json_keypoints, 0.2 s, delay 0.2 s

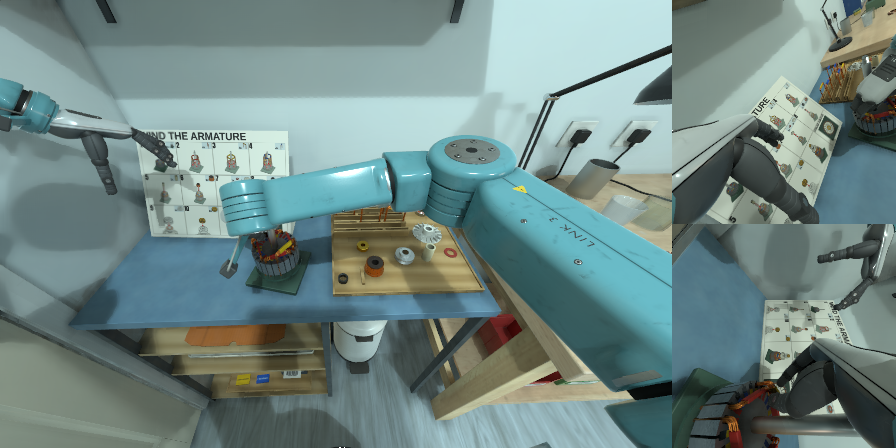R 572 85 943, 35 -22 -91, 73 67 12, 5, tips 15 33 124, 15 61 125, 7 43 71. L 667 290 1067, -5 -14 -99, -68 73 -7, 96, tips 15 12 123, 21 -106 124, 4 -106 125. Base. Head -12 42. Camera 177 -17 1302, 73 -15 -67, -21 -98 0
{"right": {"points": [529.9, 111.4, 1052.5, 563.4, 76.6, 942.0, 581.3, 93.2, 944.9], "thumb": [15.4, 32.7, 124.3], "index": [15.5, 61.1, 125.1], "middle": [6.7, 43.5, 71.1]}, "left": {"points": [673.0, 306.7, 1185.5, 627.1, 332.0, 1062.9, 706.1, 247.5, 1070.8], "thumb": [15.2, 12.0, 123.1], "index": [21.2, -105.7, 124.2], "middle": [4.1, -106.2, 125.3]}, "base": [0.0, 0.0, 0.000], "head": [-0.209, 0.734]}

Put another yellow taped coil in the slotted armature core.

{"right": {"points": [512.1, 118.5, 1075.2, 546.2, 83.2, 965.0, 564.5, 99.8, 968.1], "thumb": [15.4, 32.2, 124.3], "index": [15.3, 61.0, 125.0], "middle": [5.7, 43.5, 73.1]}, "left": {"points": [672.9, 306.8, 1185.6, 627.0, 332.0, 1063.0, 706.1, 247.5, 1070.9]}, "base": [0.0, -0.1, 0.000]}
